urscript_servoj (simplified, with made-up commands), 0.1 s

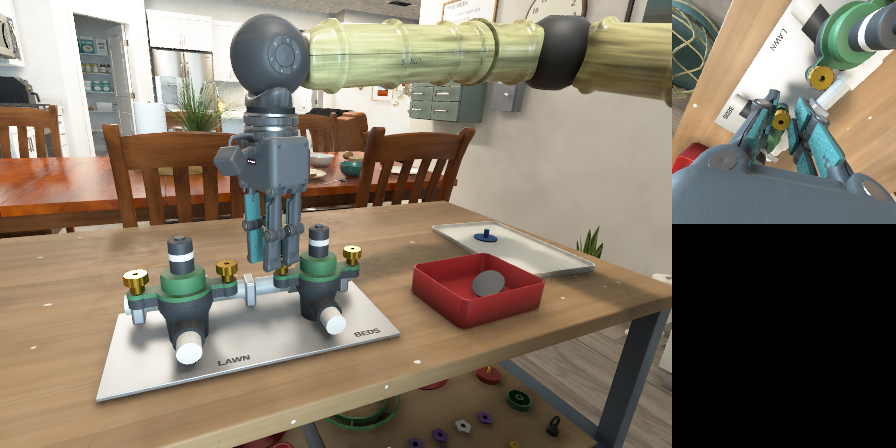R joints 99 6 84 94 98 84 -14, 645 234 917, 0 0 -100, 98 20 0, 23. Torso joints 567. Camera 221 424 1105, 79 -53 -31, -55 -83 4
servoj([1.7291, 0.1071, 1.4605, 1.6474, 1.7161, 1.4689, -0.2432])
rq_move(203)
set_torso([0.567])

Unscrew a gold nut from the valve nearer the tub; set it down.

servoj([1.7067, 0.1147, 1.4846, 1.6625, 1.7021, 1.4909, -0.6961])
rq_move(216)
set_torso([0.568])
